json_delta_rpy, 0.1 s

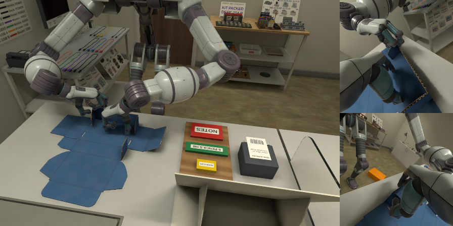R 602 -90 57, -10 18 -98, -49 85 21, 25, tips 24 27 133, 25 91 135, 9 54 93. L 672 32 22, 2 0 -100, 5 100 0, 52, tips 22 -9 153, 21 -107 155, 8 -55 93. Base. Camera 1353 363 681, -79 -11 -61, -16 99 3

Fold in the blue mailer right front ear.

{"right": {"position": {"x": 3.7, "y": -14.5, "z": 10.2}, "rotation": {"roll": -0.5, "pitch": 0.0, "yaw": -3.1}}, "left": {"grip": 0.31}}
